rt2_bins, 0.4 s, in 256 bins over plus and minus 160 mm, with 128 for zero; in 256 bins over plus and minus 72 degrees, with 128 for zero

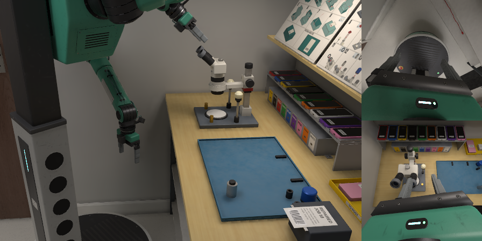R 504 -155 1183, 55 -44 -71, -50 -86 14, 52. L 269 47 651, 0 0 -100, 0 -100 0, 110. Base. Camera -518 -1132 1494, 62 66 -43, 74 -68 2

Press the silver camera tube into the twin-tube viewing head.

0 107 43 111 142 137 121 135 128 127 128 128 128 128 0 128 128 128
